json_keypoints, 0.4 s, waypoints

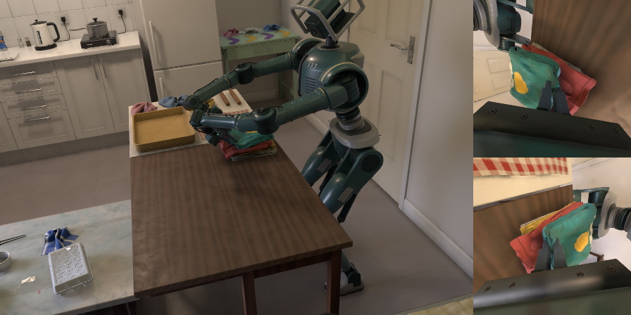R 470 -98 868, -71 7 -70, -71 -11 70, 7. L 457 23 867, -65 -27 -71, 71 10 -69, 6. Base. Camera 583 1616 1656, -7 -88 -48, -99 13 -9
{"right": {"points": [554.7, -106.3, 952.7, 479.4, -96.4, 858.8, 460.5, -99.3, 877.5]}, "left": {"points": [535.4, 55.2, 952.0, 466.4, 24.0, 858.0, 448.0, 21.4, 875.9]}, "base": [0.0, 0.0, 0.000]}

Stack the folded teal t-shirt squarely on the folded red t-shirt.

{"right": {"points": [555.5, -106.0, 951.1, 479.3, -96.7, 858.0, 461.9, -99.5, 875.3]}, "left": {"points": [536.4, 55.7, 950.6, 466.6, 24.4, 857.4, 449.7, 22.0, 873.9]}, "base": [-0.1, 0.1, 0.000]}
